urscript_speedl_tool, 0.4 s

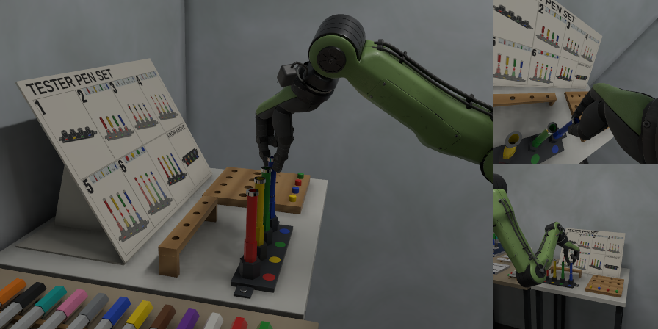R 50 225 703, -2 100 2, -54 -3 84, 2, tips 15 34 125, 16 59 125, 6 44 71, -10 41 64. Camera 1208, 1 31 95, 100 -3 0

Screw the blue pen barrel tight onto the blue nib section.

speedl(in_tool([0.000, 0.000, 0.000, 0.00, 0.00, 0.00]), a=5)
rq_move(232)
set_thumb([-0.013, -0.021, 0.004])
set_index([0.006, 0.022, 0.003])
set_middle([0.000, 0.000, 0.000])
set_ring([0.000, 0.000, 0.000])
